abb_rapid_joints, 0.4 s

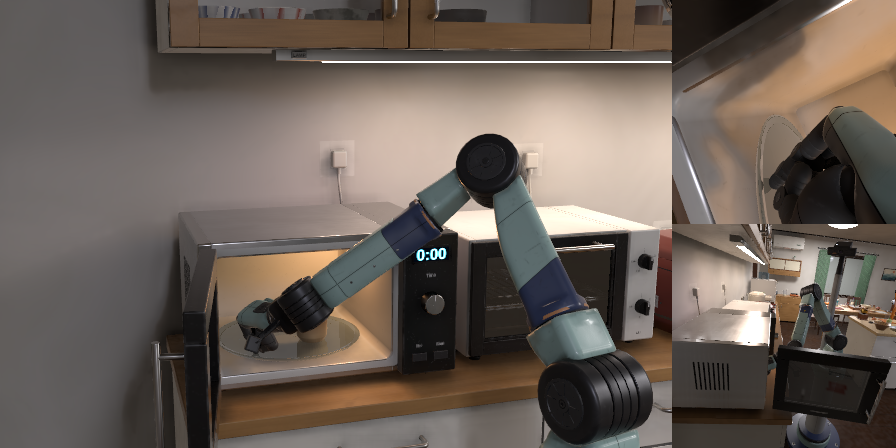R joints 78 39 44 101 -119 47 91, 409 -521 913, -13 -53 -84, 57 -73 38, 0, tips 21 44 81, 17 50 125, 6 43 74, -10 40 66, -23 38 60. Camera 668 911 1428, -28 -94 -18, -96 28 0
MoveAbsJ [77.7,38.8,44.1,101.4,-119.1,47.3,90.7], vmax, fine, tool0;
g_MoveTo 0.0;
Set_thumb [21.2,43.9,80.5];
Set_index [17.2,49.7,125.2];
Set_middle [6.2,43.3,74.5];
Set_ring [-10.0,40.4,66.4];
Set_little [-22.7,38.5,59.8];

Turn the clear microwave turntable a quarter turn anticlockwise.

MoveAbsJ [79.5,34.6,44.2,108.6,-117.0,52.1,95.8], vmax, fine, tool0;
Set_thumb [21.1,44.0,80.4];
Set_index [17.2,46.8,124.2];
Set_middle [6.2,43.3,74.4];
Set_ring [-9.6,40.0,67.0];
Set_little [-22.4,38.4,60.5];
